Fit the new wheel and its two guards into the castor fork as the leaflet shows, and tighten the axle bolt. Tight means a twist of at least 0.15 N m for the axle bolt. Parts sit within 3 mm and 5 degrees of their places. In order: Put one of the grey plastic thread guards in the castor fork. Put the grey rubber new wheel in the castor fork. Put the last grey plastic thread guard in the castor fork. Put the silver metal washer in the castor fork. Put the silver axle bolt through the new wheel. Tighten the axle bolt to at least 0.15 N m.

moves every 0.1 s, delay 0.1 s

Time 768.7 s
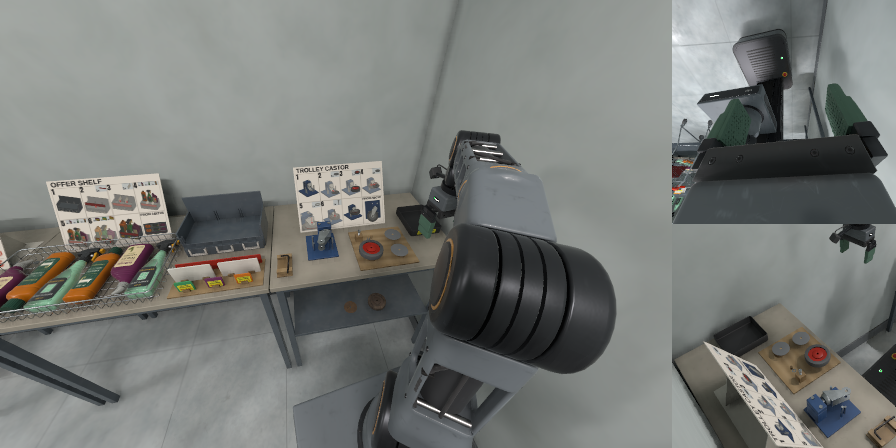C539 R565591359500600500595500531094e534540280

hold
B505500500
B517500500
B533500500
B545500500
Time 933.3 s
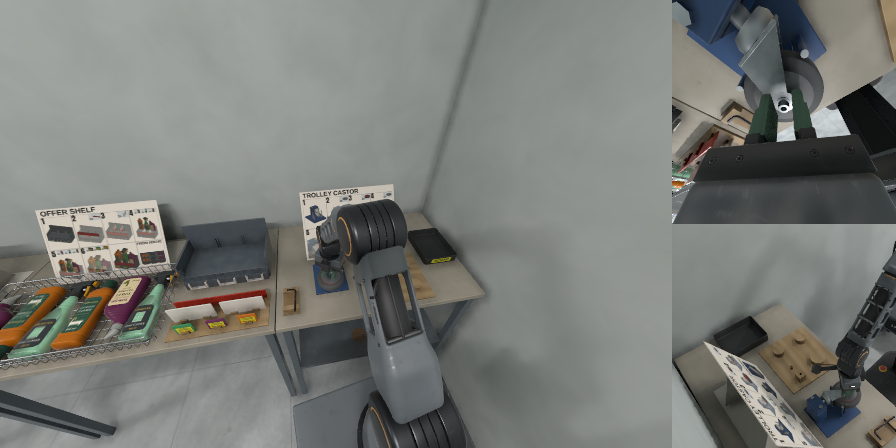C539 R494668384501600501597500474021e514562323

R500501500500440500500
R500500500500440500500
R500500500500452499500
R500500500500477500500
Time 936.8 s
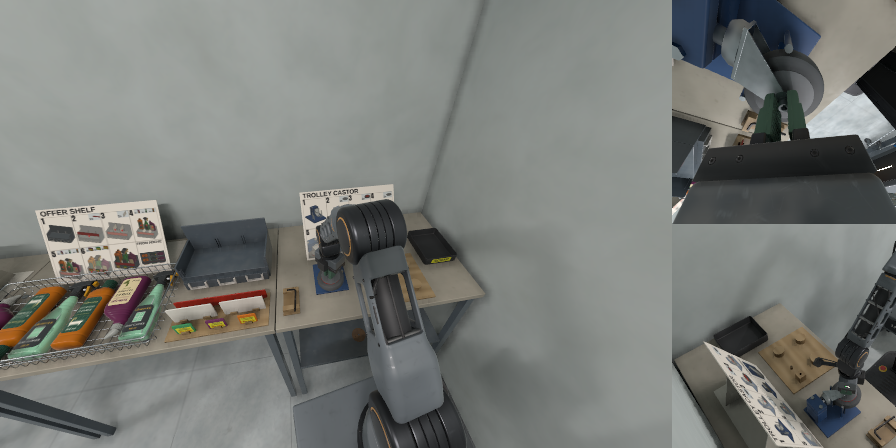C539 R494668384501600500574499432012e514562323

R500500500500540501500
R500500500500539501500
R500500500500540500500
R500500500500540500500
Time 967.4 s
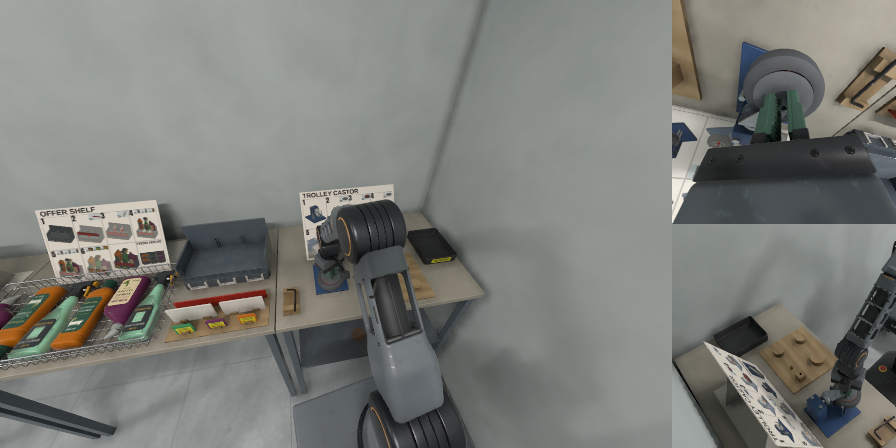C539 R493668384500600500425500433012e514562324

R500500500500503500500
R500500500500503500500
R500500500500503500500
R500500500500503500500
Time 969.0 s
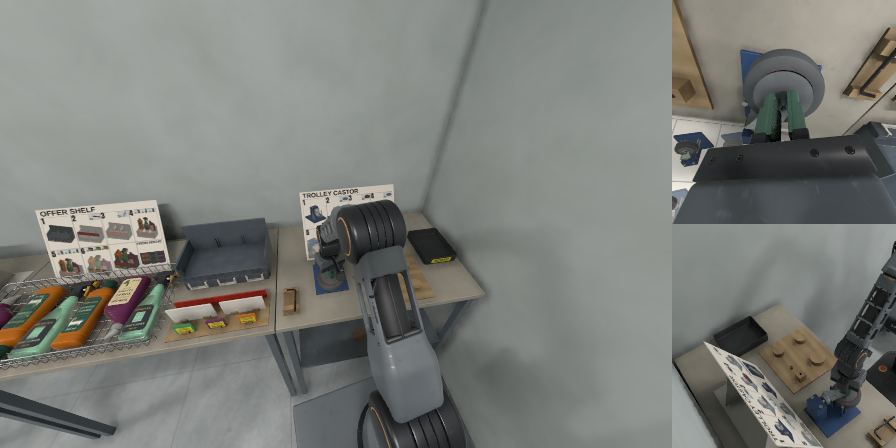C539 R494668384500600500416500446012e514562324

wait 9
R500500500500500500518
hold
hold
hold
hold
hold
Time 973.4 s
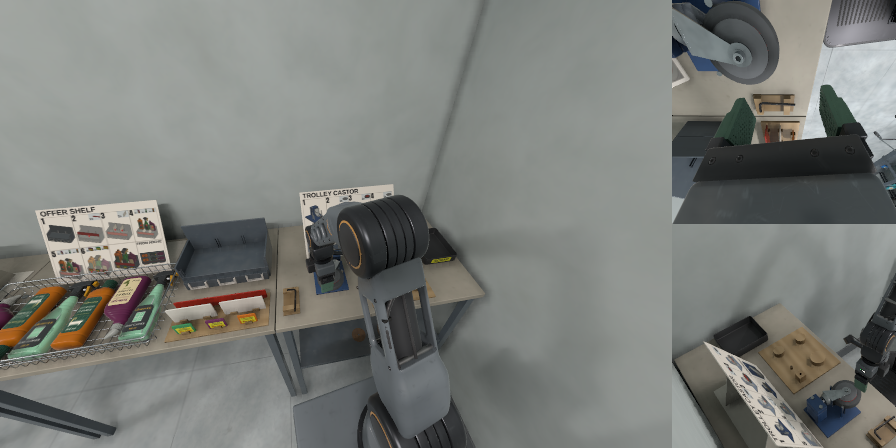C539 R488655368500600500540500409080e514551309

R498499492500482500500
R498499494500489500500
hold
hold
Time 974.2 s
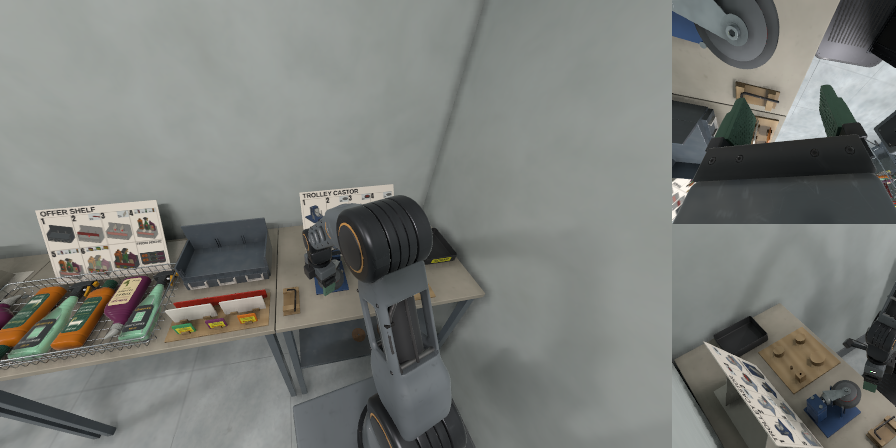C539 R487655365500600500561500421080e514550306

hold
hold
hold
hold
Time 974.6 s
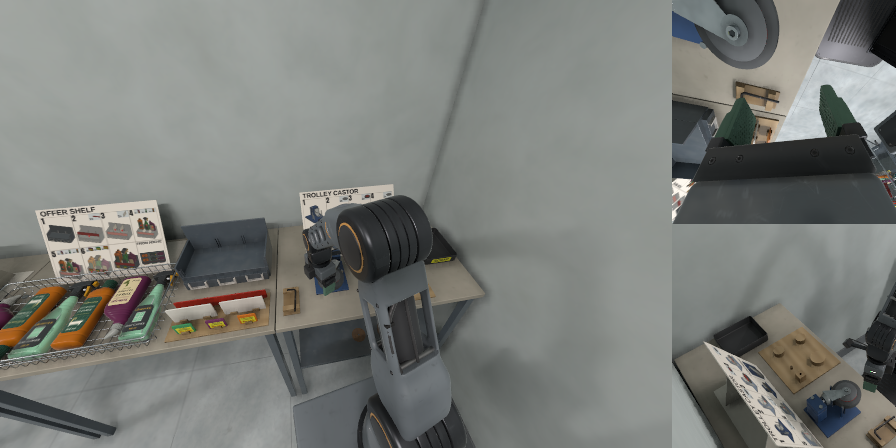C539 R487655365500600500561500421080e515550306

done
